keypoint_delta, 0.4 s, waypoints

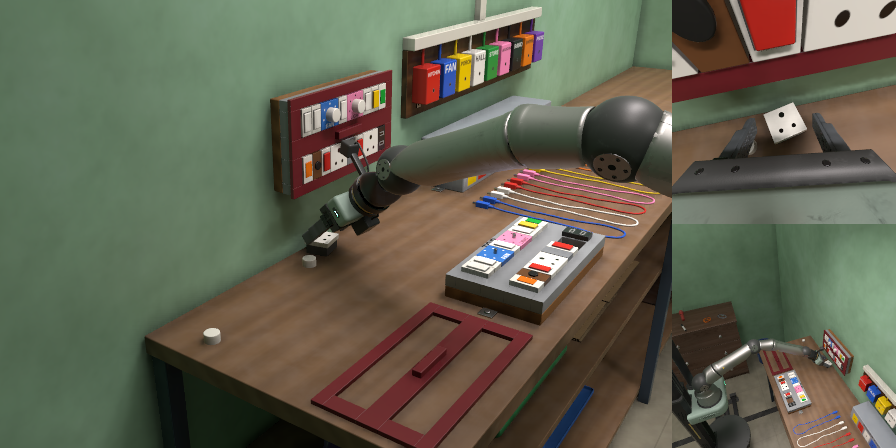R -21 502 1162, -53 67 52, 70 0 72, 73. Base. Camera 546, 0 39 92, 100 1 0

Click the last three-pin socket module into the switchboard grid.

R491521507501499503502499501 B500500500
